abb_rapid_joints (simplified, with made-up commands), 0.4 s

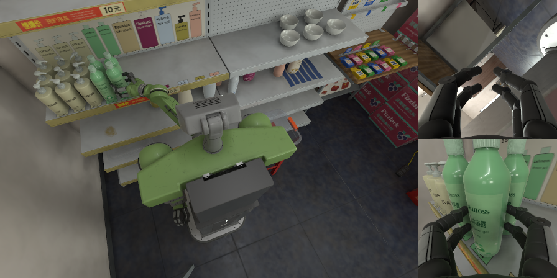R joints -45 22 58 61 19 -71 110, 586 294 1124, 71 68 -17, 69 -72 1, 64, tips 19 -40 146, 18 40 146, -18 40 146, -18 -40 146. L joints 1 -19 11 41 111 146 -108, -67 235 452, -97 14 -19, 4 -71 -71, 20, tips 18 18 146, 18 -18 147, -18 -18 147, -18 18 147. Torso joints 519. Base. Camera -239 112 1863, 45 -16 -88, -34 -94 0
T_ROB_R: MoveAbsJ [-44.5,22.2,57.9,60.6,18.6,-71.5,109.9], v10, fine, tool0;
T_ROB_R: g_MoveTo 63.6;
T_ROB_R: Set_thumb [18.8,-39.9,146.2];
T_ROB_R: Set_index [18.4,39.7,146.3];
T_ROB_R: Set_middle [-18.4,39.8,146.2];
T_ROB_R: Set_ring [-18.4,-39.5,146.3];
T_ROB_L: MoveAbsJ [1.1,-19.0,11.3,41.0,111.3,146.4,-108.3], v10, fine, tool0;
T_ROB_L: g_MoveTo 19.6;
T_ROB_L: Set_thumb [18.4,17.7,146.3];
T_ROB_L: Set_index [18.4,-17.9,146.7];
T_ROB_L: Set_middle [-18.4,-17.9,146.5];
T_ROB_L: Set_ring [-18.4,17.7,146.5];
Set_torso [518.8];
Set_base [0.0,0.0,0.0];

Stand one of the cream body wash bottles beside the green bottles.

T_ROB_R: MoveAbsJ [-44.7,12.5,64.9,68.9,21.0,-78.1,112.1], v150, fine, tool0;
T_ROB_R: g_MoveTo 64.2;
T_ROB_R: Set_thumb [18.8,-40.2,146.2];
T_ROB_R: Set_index [18.4,40.1,146.3];
T_ROB_R: Set_middle [-18.4,40.3,146.2];
T_ROB_R: Set_ring [-18.4,-39.9,146.3];
T_ROB_L: MoveAbsJ [1.0,-19.0,11.3,41.1,111.3,146.5,-108.3], v10, fine, tool0;
T_ROB_L: g_MoveTo 19.2;
T_ROB_L: Set_thumb [18.4,17.6,146.3];
T_ROB_L: Set_index [18.4,-17.4,146.2];
T_ROB_L: Set_middle [-18.4,-18.3,146.6];
T_ROB_L: Set_ring [-18.4,17.6,146.2];
Set_base [0.1,0.0,0.0];
